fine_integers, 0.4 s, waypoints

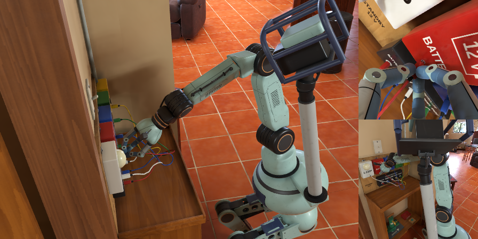R 603 102 217, 78 0 -63, 32 -86 39, 4, tips 0 -13 146, 4 2 144, -11 7 146. Base. Camera 589 1074 966, -15 -82 -55, -98 21 -5
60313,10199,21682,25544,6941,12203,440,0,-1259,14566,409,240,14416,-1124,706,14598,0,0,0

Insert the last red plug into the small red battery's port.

60906,10187,21375,25534,6933,12213,1069,-200,1074,13046,-591,-360,13716,1498,-1588,12185,7,2,0
